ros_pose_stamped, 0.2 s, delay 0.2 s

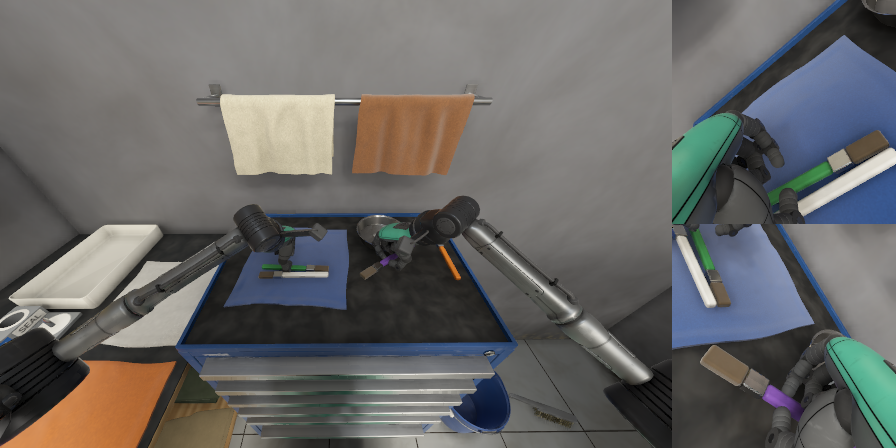R 481 -128 164, 0 0 -100, 81 59 0, 3, tips 18 33 106, 18 58 108, 6 44 65, -10 42 57, -22 42 52. L 498 117 151, 1 0 -100, -100 -1 -1, 11, tips 17 -28 107, 18 -66 108, 6 -44 74, -10 -40 66, -22 -39 59. Base. Head 0 36. Camera 100 -1 579, 79 0 -61, 0 -100 0
right_pose: {position: {x: 0.4811, y: -0.1282, z: 0.1643}, orientation: {x: -0.451, y: -0.892, z: -0.001, w: 0.000}}
right_gripper: {position: 0.0030}
right_thumb: {thumb_x: 0.0176, thumb_y: 0.0333, thumb_z: 0.1062}
right_index: {index_x: 0.0183, index_y: 0.0582, index_z: 0.1078}
right_middle: {middle_x: 0.0063, middle_y: 0.0443, middle_z: 0.0646}
right_ring: {ring_x: -0.0104, ring_y: 0.0418, ring_z: 0.0573}
right_little: {little_x: -0.0216, little_y: 0.0416, little_z: 0.0521}
left_pose: {position: {x: 0.4980, y: 0.1168, z: 0.1510}, orientation: {x: -0.710, y: 0.704, z: -0.003, w: 0.002}}
left_gripper: {position: 0.0114}
left_thumb: {thumb_x: 0.0174, thumb_y: -0.0282, thumb_z: 0.1067}
left_index: {index_x: 0.0178, index_y: -0.0656, index_z: 0.1082}
left_middle: {middle_x: 0.0063, middle_y: -0.0436, middle_z: 0.0740}
left_ring: {ring_x: -0.0099, ring_y: -0.0400, ring_z: 0.0659}
left_little: {little_x: -0.0217, little_y: -0.0393, little_z: 0.0593}
base: {forward: 0.0000, left: 0.0000, turn_left: 0.000}
head: {pan: -0.001, tilt: 0.629}

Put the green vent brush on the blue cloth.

right_pose: {position: {x: 0.4799, y: -0.0599, z: 0.1648}, orientation: {x: -0.571, y: -0.821, z: -0.003, w: -0.002}}
right_gripper: {position: 0.0003}
right_thumb: {thumb_x: 0.0175, thumb_y: 0.0354, thumb_z: 0.1048}
right_index: {index_x: 0.0192, index_y: 0.0533, index_z: 0.1050}
right_middle: {middle_x: 0.0063, middle_y: 0.0445, middle_z: 0.0653}
right_ring: {ring_x: -0.0107, ring_y: 0.0421, ring_z: 0.0570}
right_little: {little_x: -0.0211, little_y: 0.0415, little_z: 0.0520}
left_pose: {position: {x: 0.4820, y: 0.1649, z: 0.1676}, orientation: {x: -0.707, y: 0.707, z: -0.003, w: 0.002}}
left_thumb: {thumb_x: 0.0176, thumb_y: -0.0278, thumb_z: 0.1072}
left_index: {index_x: 0.0179, index_y: -0.0663, index_z: 0.1083}
left_middle: {middle_x: 0.0063, middle_y: -0.0437, middle_z: 0.0741}
left_ring: {ring_x: -0.0099, ring_y: -0.0401, ring_z: 0.0657}
left_little: {little_x: -0.0214, little_y: -0.0392, little_z: 0.0589}
base: {forward: 0.0002, left: 0.0000, turn_left: 0.000}
head: {pan: -0.003, tilt: 0.629}
